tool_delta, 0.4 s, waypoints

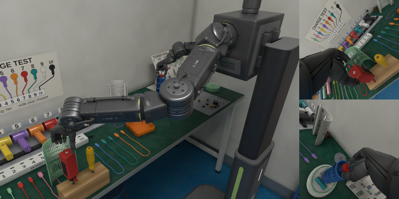R 88 556 1353, -1 100 0, -84 -1 55, 17, tips 14 19 105, 13 59 106, 5 38 58, -9 34 52, -18 33 47. L -271 529 630, -6 100 -7, 67 -1 -75, 61, tips 13 -3 104, 18 -76 105, 4 -76 106, -10 -76 102, -23 -75 92. Base. Camera 1582, 1 48 88, 100 -2 0

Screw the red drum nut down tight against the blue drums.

R500500500500499500488t485509500i514491500m500500499r500500500l500500500 L500500500500499500500t501500500i501500500m500499500r500500500l500498499 B500500500
